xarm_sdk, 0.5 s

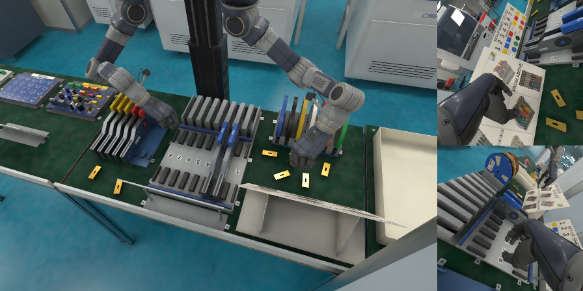R 358 -12 957, 2 2 -100, 1 100 2, 22, tips 15 28 124, 24 65 125, 7 65 125, -10 40 66, -21 39 60. L 439 503 1003, 12 12 -99, -71 70 0, 17, tips 15 -24 124, 15 -69 125, 6 -43 74, -10 -40 66, -22 -39 60. Base. Camera 927 424 1716, -55 -23 -80, -29 95 -7
right.set_servo_cartesian([358.4, -12.0, 956.6, 178.7, 1.2, 179.1])
right.set_gripper_position(196)
right.move_thumb(15.1, 28.2, 124.0)
right.move_index(23.9, 65.4, 125.3)
right.move_middle(6.6, 65.4, 125.4)
right.move_ring(-9.7, 40.4, 65.8)
right.move_little(-21.4, 38.9, 59.8)
left.set_servo_cartesian([438.9, 502.8, 1003.0, 180.0, 9.8, -134.6])
left.set_gripper_position(155)
left.move_thumb(15.0, -23.9, 124.4)
left.move_index(15.3, -69.2, 125.2)
left.move_middle(6.4, -43.5, 73.9)
left.move_ring(-9.7, -40.2, 66.2)
left.move_little(-21.6, -39.5, 59.9)
base.move(0.0, 0.0, 0.0)

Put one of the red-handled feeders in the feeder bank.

right.set_servo_cartesian([337.5, -131.7, 955.6, 179.4, 0.6, 179.4])
right.set_gripper_position(194)
right.move_thumb(15.2, 28.1, 124.0)
right.move_index(23.8, 65.4, 125.3)
right.move_middle(6.6, 65.5, 125.4)
right.move_ring(-9.8, 40.4, 65.9)
right.move_little(-21.2, 38.7, 60.0)
left.set_servo_cartesian([438.9, 502.7, 1002.9, 180.0, 9.8, -134.6])
left.set_gripper_position(158)
left.move_thumb(14.8, -23.6, 124.4)
left.move_index(15.0, -69.5, 125.2)
left.move_middle(6.3, -43.3, 73.2)
left.move_ring(-9.8, -40.2, 66.2)
left.move_little(-21.3, -39.7, 59.1)
base.move(-0.2, 0.1, 0.0)
